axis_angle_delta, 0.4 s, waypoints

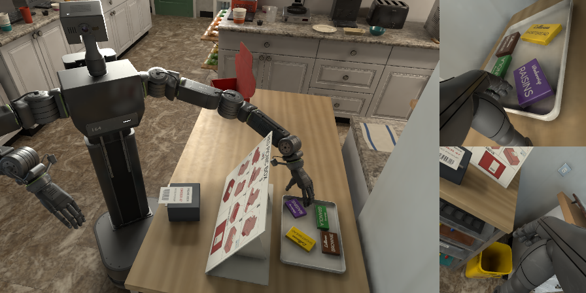R 450 -218 1033, 0 0 -100, 83 56 0, 81, tips 12 -11 103, 18 89 104, 3 90 105, -10 90 102, -24 88 86. L 634 531 895, 6 -8 -100, -99 -9 -5, 81, tips 12 11 103, 18 -89 104, 4 -89 106, -11 -90 102, -23 -86 87. Base. Camera 1141 -117 1757, -67 39 -63, 49 87 3

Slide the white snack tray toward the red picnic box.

right position: 0.0 0.0 0.0; rotation: 1.00 0.03 -0.05 0.1; thumb: 0.0 0.0 0.0; index: 0.0 0.0 0.0; middle: 0.0 0.0 0.0; ring: 0.0 -0.1 0.0; little: 0.0 0.0 0.0
left position: -3.5 2.9 -0.1; rotation: 0.04 -0.04 1.00 1.1; thumb: 0.0 0.0 0.0; index: 0.0 0.0 0.0; middle: 0.0 0.0 0.0; ring: 0.0 0.0 0.0; little: 0.0 -0.2 -0.1
base: 0.0 0.0 0.0
